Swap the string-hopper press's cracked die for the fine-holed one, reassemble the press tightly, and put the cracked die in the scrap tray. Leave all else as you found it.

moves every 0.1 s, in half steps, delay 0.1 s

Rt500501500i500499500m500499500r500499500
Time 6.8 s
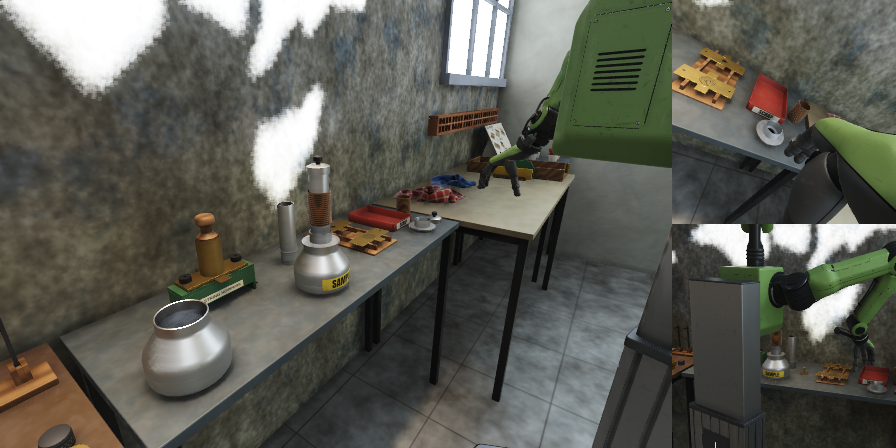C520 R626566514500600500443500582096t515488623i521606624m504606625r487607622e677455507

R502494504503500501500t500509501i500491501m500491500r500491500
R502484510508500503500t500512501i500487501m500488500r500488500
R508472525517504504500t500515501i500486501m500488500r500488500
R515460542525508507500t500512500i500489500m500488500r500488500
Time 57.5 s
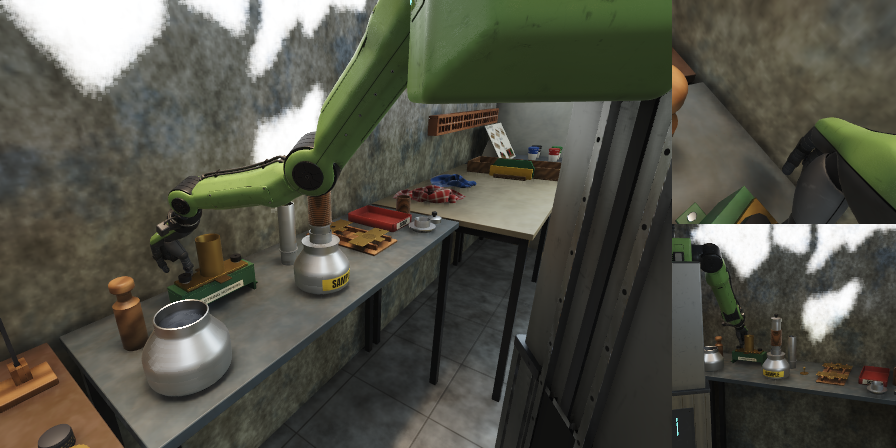C520 R406593438505599510410500543034t506513623i515580625m506544574r490540566e494525404

R494498466497498502500t513502501
R510502467497500499500t513496501
R526504478t509493501
R531500492t503494501
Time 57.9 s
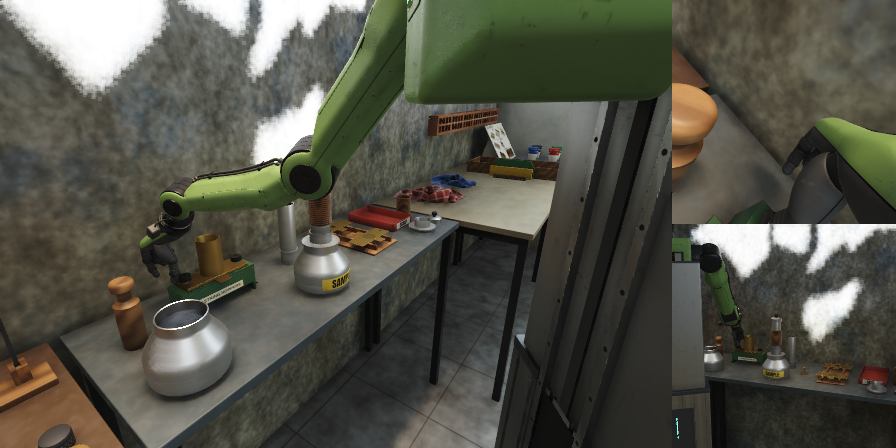C520 R405593431504600508409500541030t520517624i515580625m506544574r490540566e494526402

R528500503t496497500
R525500510502502499500t493499500
R520502516t492499499
R514500524504502499500t491500499
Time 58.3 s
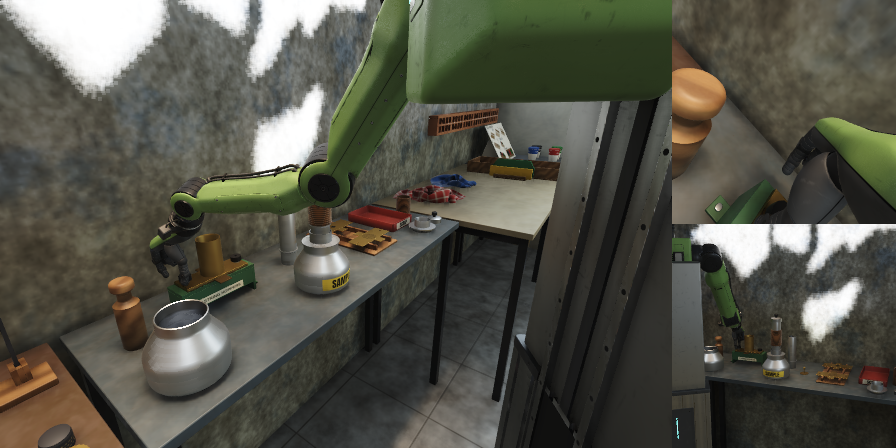C520 R410593432504600509410500543035t521512625i515580625m506544574r490540566e501530402

R504500528t491502499
R493498529503502501500t492504500
R479498523t496505500
R474500512t500503500
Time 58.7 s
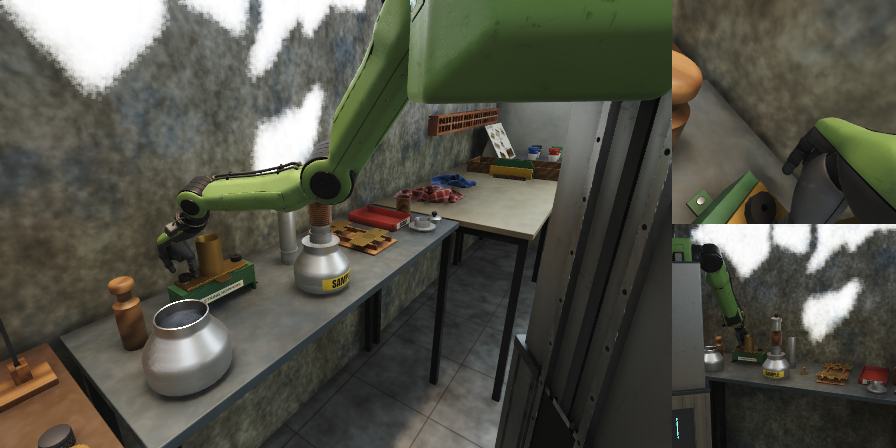C520 R410593438504599511410499544034t511513624i515580625m506544574r490540566e500528405

R473500499500498500500t503501500
R475498490498498501500t505500500
R478498481496498501500t507501501
R484498472496498501500t509501501
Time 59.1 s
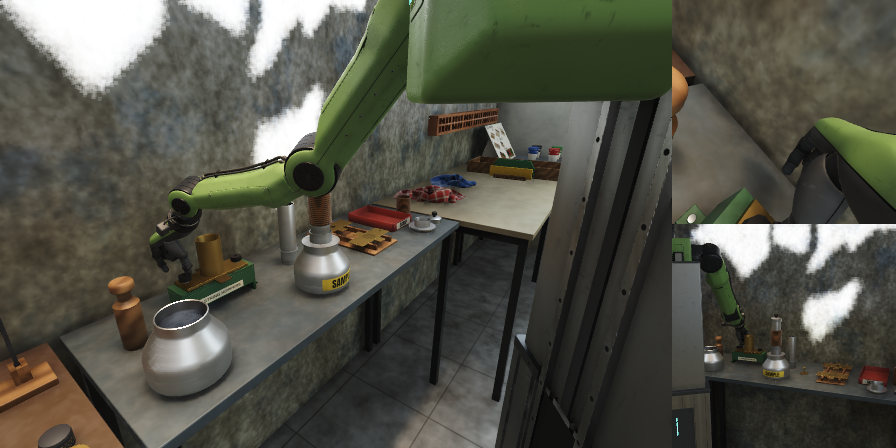C520 R405593438504599510410499543032t508515623i515580625m506544574r490540566e494525404

R495500467t511499501
R511502469497500499500t512495501
R525504476t509491501
R533502488t504491501
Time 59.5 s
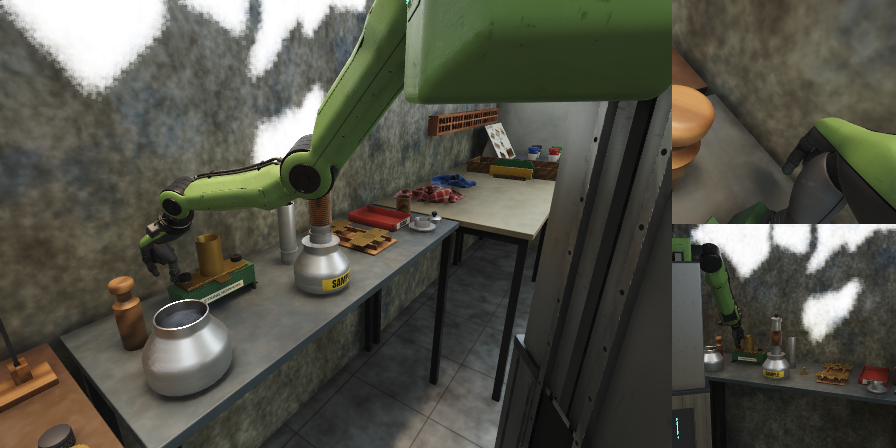C520 R405592432504600508409500542030t519517624i515580625m506544574r490540566e494526402

R530500502t497497500
R525500510503502501500t494500500
R520502516t494501499
R516502521503502498500t492502499
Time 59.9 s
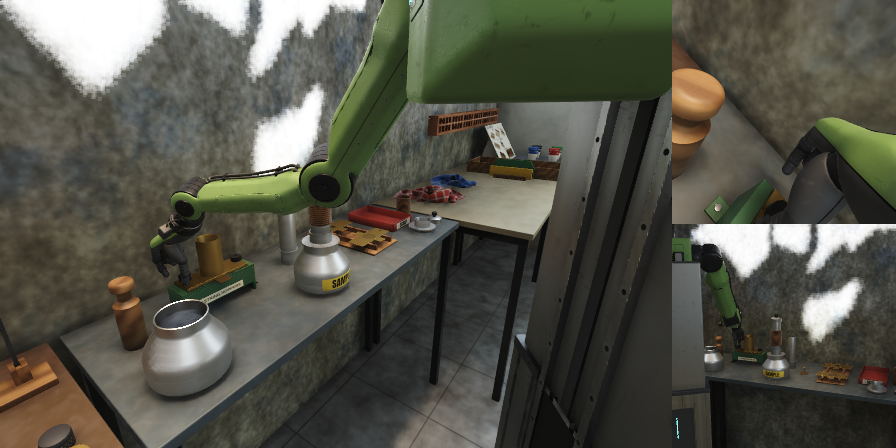C520 R410592432504600509410499543036t521511625i515580625m506544574r490540566e501530402

R517502518t492503499
R515502509502500499500t493504500
R511502502t498503500
Rt502501500
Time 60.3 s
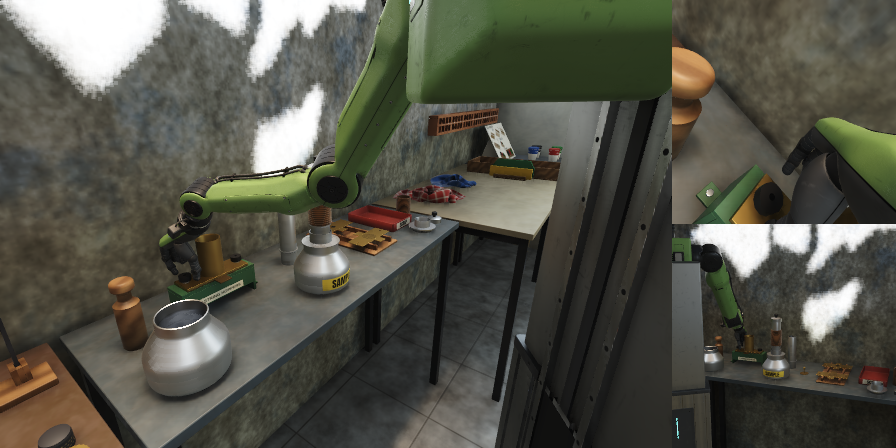C520 R414593435505599511410500544034t512513624i515580625m506544574r490540566e504531404

hold
Rt502499500
hold
hold
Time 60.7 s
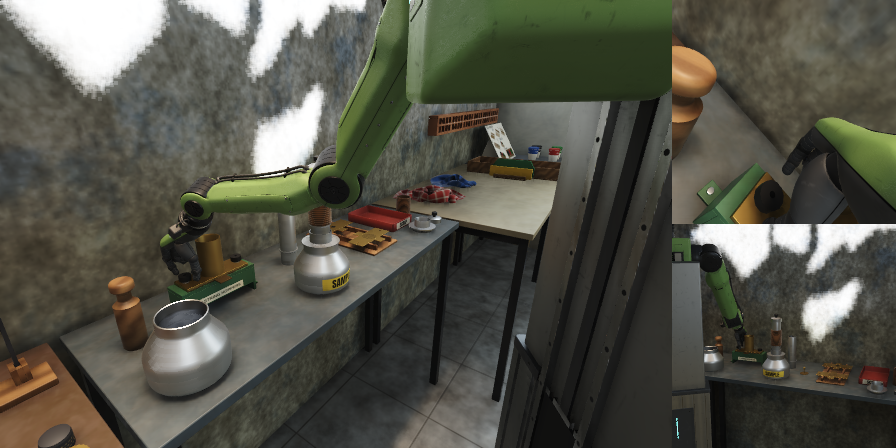C520 R414593435505599511410500544033t515514624i515580625m506544574r490540566e505531404

R492498503
R487496506
R483498511
R484500515500500500500
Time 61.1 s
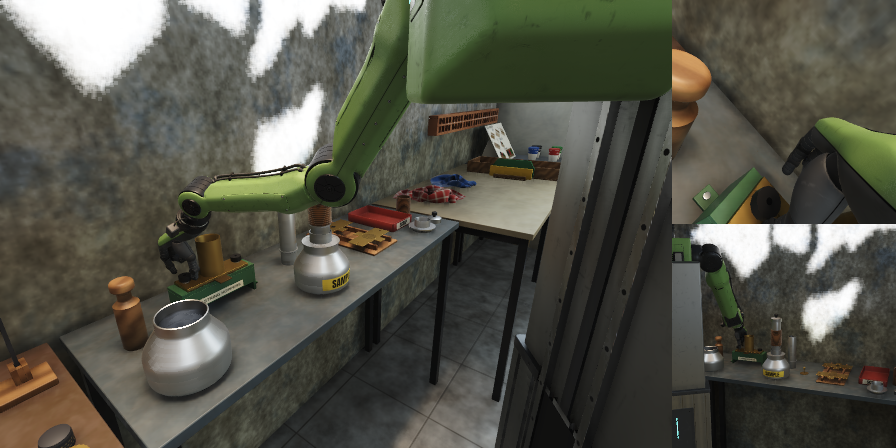C520 R412593436505599511410500544035t515512624i515580625m506544574r490540566e502529404

R479498516
R476498514t501504500
R472498504t501506500
R473500492498498501500t503506501
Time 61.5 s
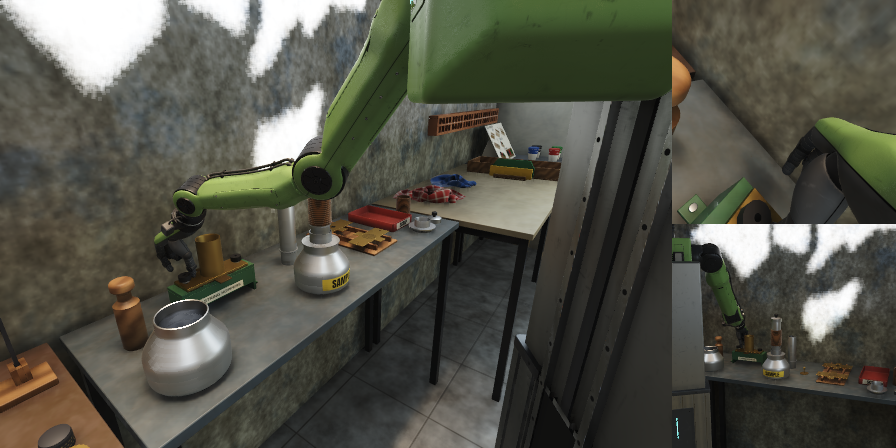C520 R409593439505599511410500544037t512510624i515580625m506544574r490540566e498527405

R478500481497498502500t504504501
R488500474
R500500474496500501500t504499500
R511500476t502498500
